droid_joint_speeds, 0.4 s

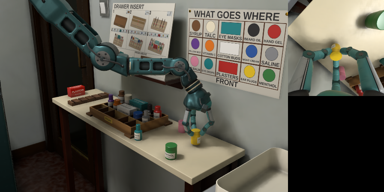R joints 30 37 52 -17 -53 -153, 553 -306 876, 0 0 -100, -63 78 0, 27, tips 0 -22 152, 18 11 152, -20 12 152. Torso joints 760. Base. Camera -54 -1131 1335, 41 86 -31, 90 -44 -1

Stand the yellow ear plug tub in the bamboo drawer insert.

[-0.12, -0.43, 1.00, 0.01, -0.59, -0.05, 0.91, 0.000, 0.000, 0.000, -0.004, -0.001, -0.001, 0.000, 0.000, 0.000, 0.000, 0.000, 0.000, 0.000]
